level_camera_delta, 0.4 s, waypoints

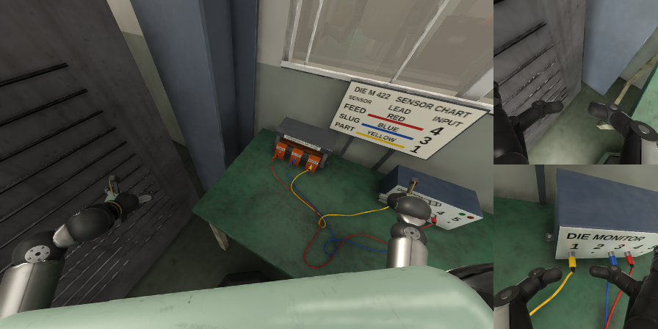R 621 613 315, 58 66 47, 79 -30 -54, 34, tips 0 -27 129, 23 103 129, 0 26 131, -23 101 131. L -408 551 311, -13 66 74, 99 9 10, 31, tips 0 25 129, 23 -102 129, 0 -24 131, -23 -103 129. Base. Camera 719, 0 77 63, 100 0 0

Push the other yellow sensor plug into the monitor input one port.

R484466472506497505531t500484513i500500500m500516514r500503497 L500500500500500500501t500500500i500500500m500500500r500500500 B500500500
